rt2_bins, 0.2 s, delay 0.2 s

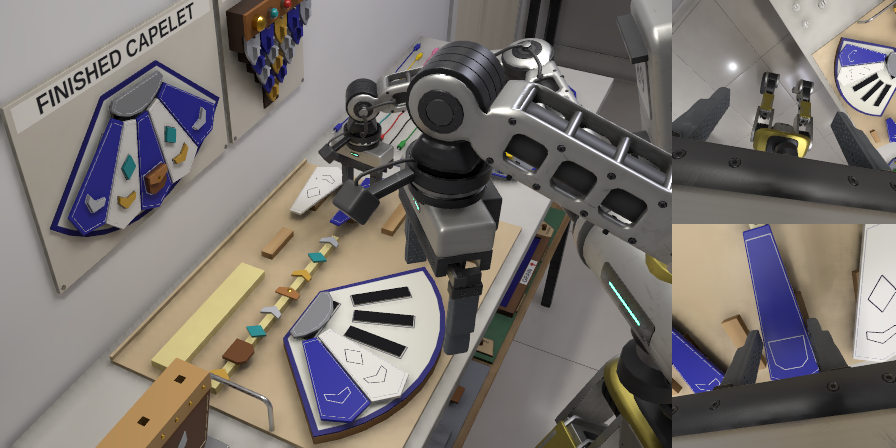R 289 -597 889, 0 0 -100, 67 -74 0, 49. L 393 95 1299, 0 0 -100, 0 -100 0, 110. Base. Camera 587 583 1800, -16 -76 -63, -98 21 0

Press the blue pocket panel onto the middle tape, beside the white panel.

0 134 175 128 130 129 81 152 128 128 128 128 128 128 0 128 128 128
